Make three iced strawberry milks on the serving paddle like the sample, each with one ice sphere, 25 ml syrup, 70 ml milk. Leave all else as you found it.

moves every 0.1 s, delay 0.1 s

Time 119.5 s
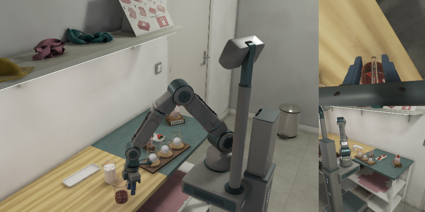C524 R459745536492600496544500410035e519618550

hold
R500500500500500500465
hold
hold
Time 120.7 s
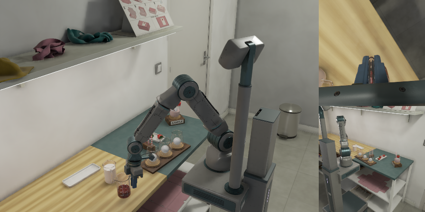C524 R464736538493600497544500410008e525613552

R544471519503502494500
R547473521503503492500
R549476524503504491500
R549479528504504491500
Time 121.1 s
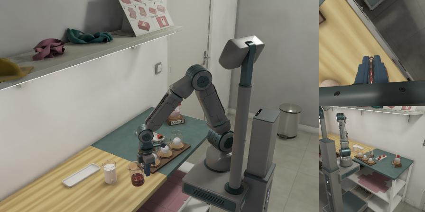C524 R482725546502600501541500409008e540604559

R548483531504504491500
R546486535503504491500
R545489538503504491500
R544491540503504491500
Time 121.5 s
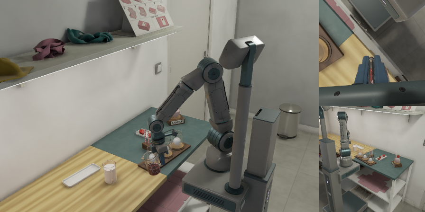C524 R501718560515599506535500406008e554599567

R543494541503504490500
R541495543503504490500
R540497544503504490500
R539498545503504491500
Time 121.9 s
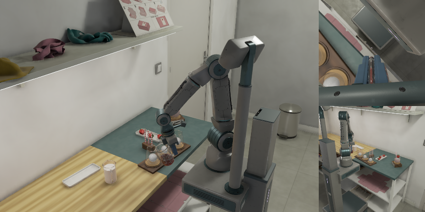C524 R518715578529595509530500405008e563597574

R536499547503504491500
R533498549503504491500
R529498551502504490500
R525497553502503490500
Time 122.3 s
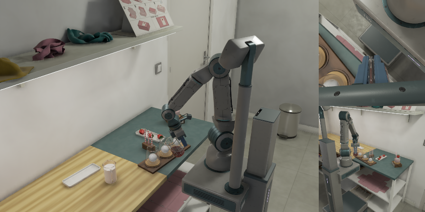C524 R532715598541591510524500403008e566596578

R517497554502503491500
R511497552502503493500e469505502
R504497546502502495500
R498497538
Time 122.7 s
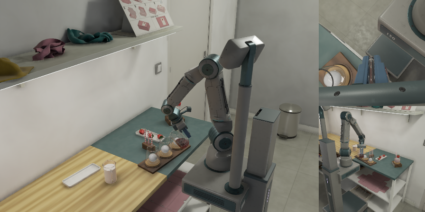C524 R538714619552585509519499402008e557598579

R496498528501500499500
R496498519
R497499509
R499499503
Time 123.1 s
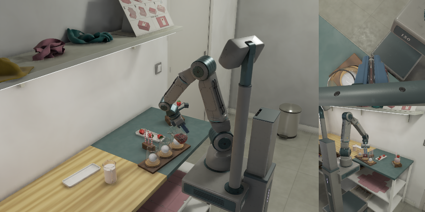C524 R536713629553584510519500402008e548600580

hold
R500499500500500500500
hold
R500499500500500498500
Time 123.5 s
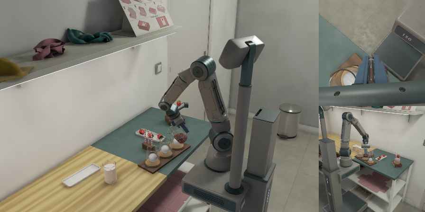C524 R536713630554584511519500402008e548600580

R500499500501500495500
R499499500502500492500
R498499499502500489500
R497497499502500486500
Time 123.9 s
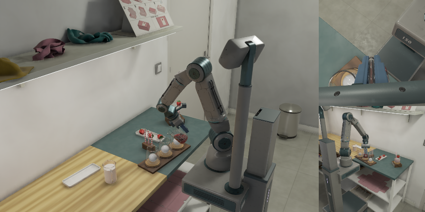C524 R536713630561579512519500402008e543601579

R496494499503500483500
R494490499503500482500
R493486499503500481500
R492485499503500482500
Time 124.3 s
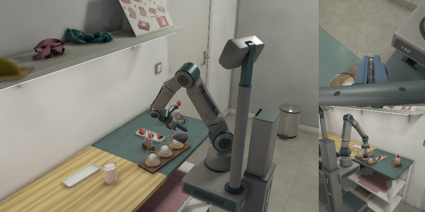C524 R534710629578561515519500402008e530607577

R491486499503500482500
R492487499502500484500
R493488499502500486500
R496491499502500490500
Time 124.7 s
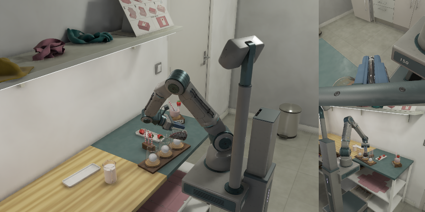C524 R530705629590540518519500402008e518615574

R497494499501500494500
R498497500500500497500
hold
hold
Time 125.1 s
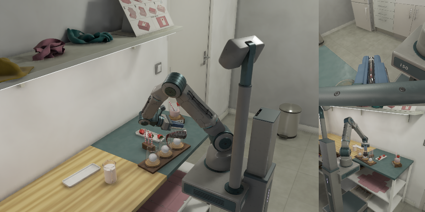C524 R529703628593532518519500402008e514618573

hold
hold
hold
hold
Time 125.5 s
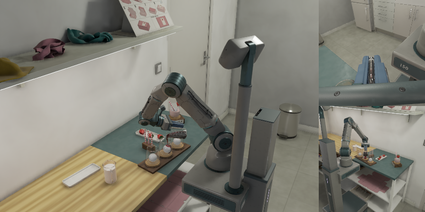C524 R529703628593532518519499402008e514618573

hold
hold
hold
hold
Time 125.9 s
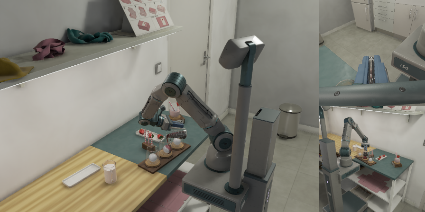C524 R529703628593532518519499402008e514618573

hold
R501501500500500502500
R503503500500500505500
R505507501499500508500
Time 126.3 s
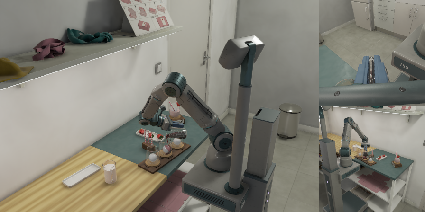C524 R529703628592534518519500402008e514618573

R507509501498500511500
R508512501497500515500
R508512501497500518500
R508513501497500519500
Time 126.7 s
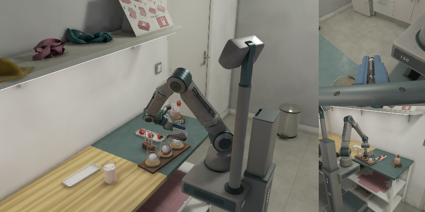C524 R532708629585550517520500402008e520613575

R508514501497500519500
R507511501497500518500
R505507501497500518500
R502503501497500516500
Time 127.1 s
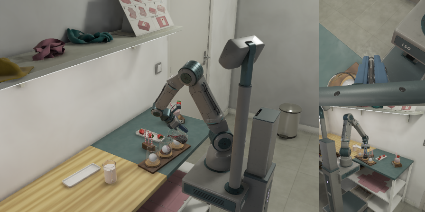C524 R535713629569571514519500402008e533605578

R501501500498500514500
R500500500499500510500
R500499500499500507500
hold
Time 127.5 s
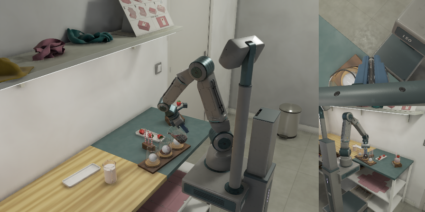C524 R536713630555583511520500402008e546600580

hold
hold
hold
hold
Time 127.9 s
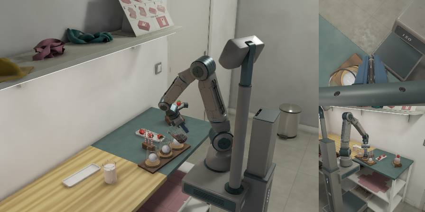C524 R536713630554584511519500402008e548600580

R500494500
R500487501
R501477503500499501500
R503469507500496501500
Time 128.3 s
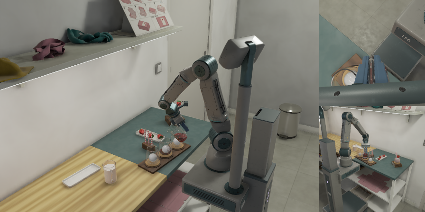C524 R536710630554584511520500402008e550599580

R506467517500492500500
R510471528500489500500
R513480540500486500500
R515490546500484500500
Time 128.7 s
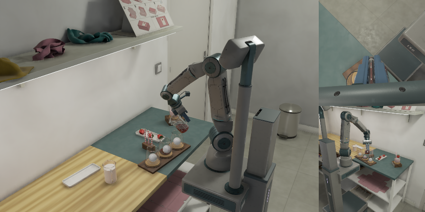C524 R538697638551584517532500405008e562597581

R515505546500484500500
R513518541501484500500
R511532537501483500500
R510540533500483500500e459510511
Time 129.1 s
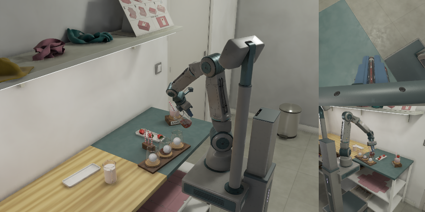C524 R544701657547584528552500415008e560597583

R508541527500487500500e457513514
R505534520501491500500
R503517511503496497500
R501501503506498493500
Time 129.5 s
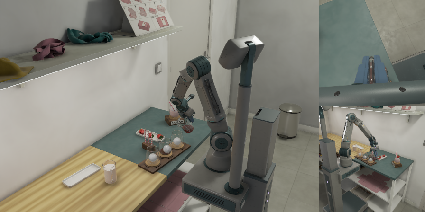C524 R547716667542583536565500424008e543602588

R498492499509500489500
R498489498511500487500
R497487497512500486500
R496485496512500485500
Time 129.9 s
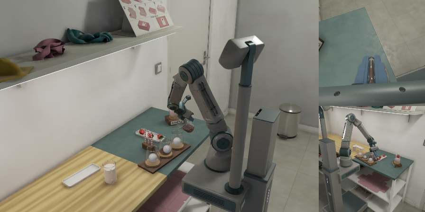C524 R546713667554570547566500425008e534605585

R495484494512500485500e468516479
R492485494512500485500e468518478
R492485493511500486500e470520479
R492484494511500486500e473520481
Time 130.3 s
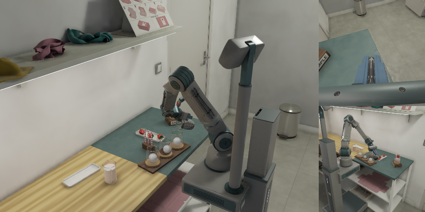C524 R544707665566548558566500425008e522611576

R493486494510500487500
R494489495509500489500
R495491496507500492500
R497494498504500495500
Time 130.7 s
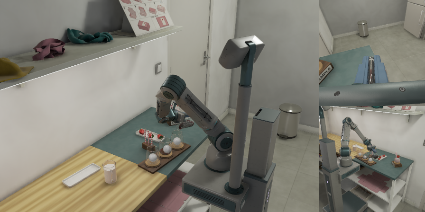C524 R541701663572527564566500425008e513619568

R499497499502500498500
hold
hold
hold
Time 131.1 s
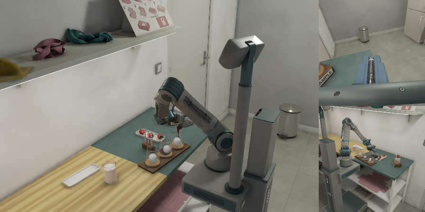C524 R541700662573523564566500425008e510621566

hold
hold
hold
hold
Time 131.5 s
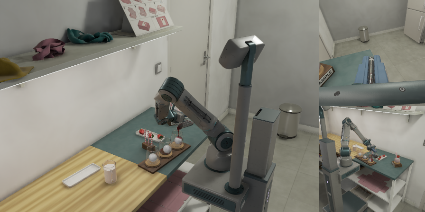C524 R541700662573523564566500425008e510621566

hold
hold
hold
hold
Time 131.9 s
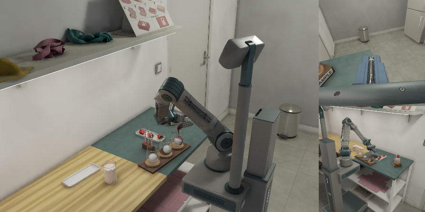C524 R541700662573523564566500425008e510621566

R501501500499500501500
R502503502497500503500
R504506503495500506500
R506509504493500508500
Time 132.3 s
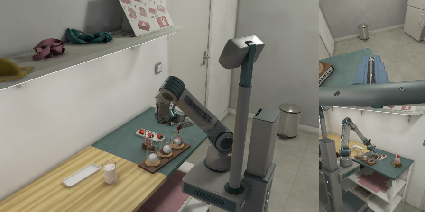C524 R541701663572527564566500425008e511620567

R507511505491500511500
R507513506490500513500
R508514506489500514500
R508514506488500514500
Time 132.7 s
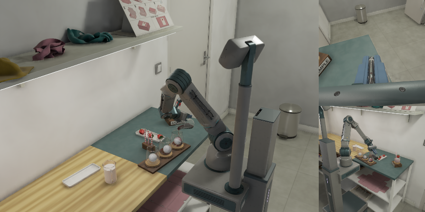C524 R544706665567546559566500425008e519614573

R507514505488500514500
R506514505488500514500
R504513503489500514500
R502511502489500514500
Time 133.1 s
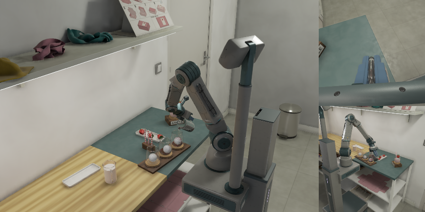C524 R546712667556568548566499425008e530607582

R501509501491500512500
R500507501492500510500
R500506500494500507500
R500504500496500505500
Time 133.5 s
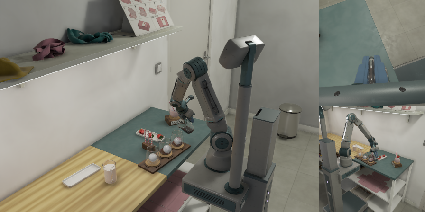C524 R547716668544581538566500425008e539603588

R500502500498500503500
hold
hold
hold
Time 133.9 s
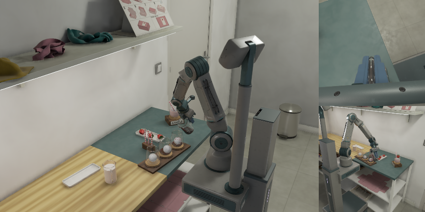C524 R547717668541584536566500425008e541603590

hold
hold
hold
hold
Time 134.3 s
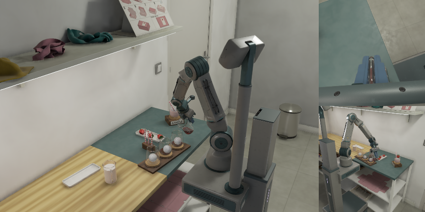C524 R547717668541584536566500425008e541603590

hold
hold
hold
R499494499
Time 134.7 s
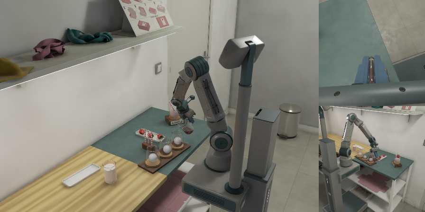C524 R547717668541584536566500425008e541603590

R499487499
R496477498500499500500
R492470496500497500500
R481466490500492500500
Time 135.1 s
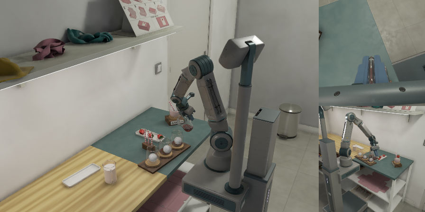C524 R546711667541584537567500426008e546601588

R471466485500487500500
R461472481500484500500
R455481479499483500500
R451488477499482500500
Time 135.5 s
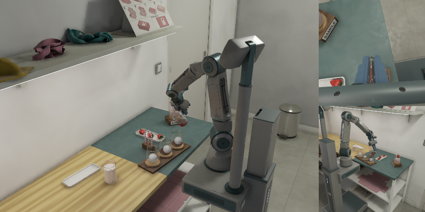C524 R533698660533584544580500439008e561597583

R450493475500481500500
R450496475500481501500
R450498475500482501500
R450499475500482500500
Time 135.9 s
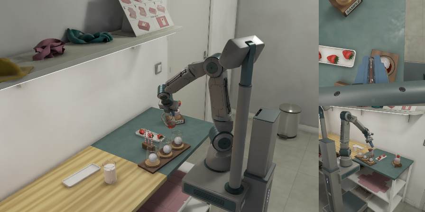C524 R512696649521584551593500463008e563597580

R451500475500482500500
R455502477499484500500
R461508480499486501500
R471519486500490501500
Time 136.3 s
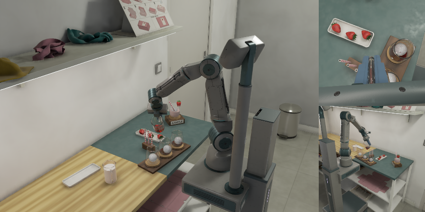C524 R493696639508584554599499486008e557597578

R482527490500494500500
R491523495502498500500e477507492
R497513498505499500500
R500499499509500499500
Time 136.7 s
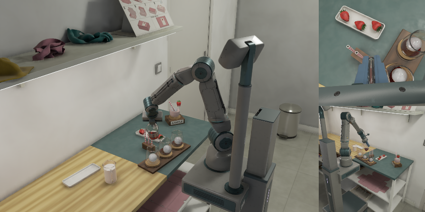C524 R486706635504583556600500493008e547600575

R501490500513500498500
R500485498516500498500
R500485497517500498500
R500491495517500498500
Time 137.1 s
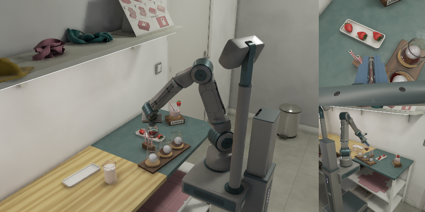C524 R486702634505570571600499494008e545601571

R500500494517501499500
R499507492518500499500
R499508490518500498500
R499505490517500498500
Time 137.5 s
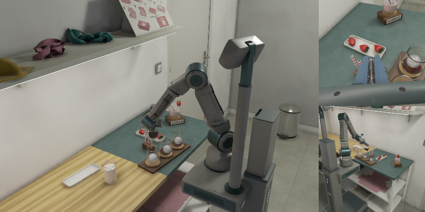C524 R486702632506550587600500494008e538604564

R499500490516500498500
R499494489517500498500
R499489489517500498500e484516474
R499488489516500499500
